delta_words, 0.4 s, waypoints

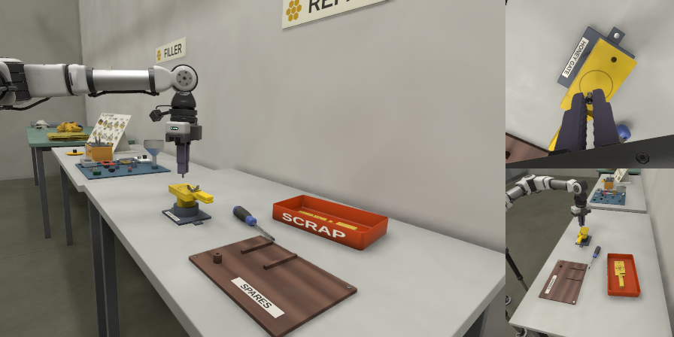R -176 153 749, -1 100 -1, 14 1 99, 8. Base. Camera 285, 1 19 98, 100 -4 0

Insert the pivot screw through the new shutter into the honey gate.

R left 18 down 14 away 37 ccw 12 close 8 B500500500
